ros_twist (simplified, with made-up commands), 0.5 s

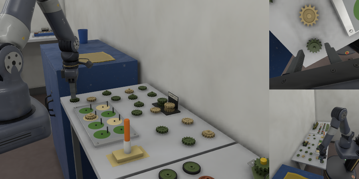R 380 183 838, 0 -1 -100, -53 -85 1, 54. Base. Camera -113 -849 1275, 59 72 -36, 77 -64 -1

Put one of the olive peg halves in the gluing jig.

twist: {linear: {x: -0.001, y: 0.000, z: -0.029}, angular: {x: 0.00, y: 0.00, z: 0.00}}
gripper: {position: 0.054}
cmd_vel: {linear: {x: 0.000, y: 0.000}, angular: {z: 0.000}}
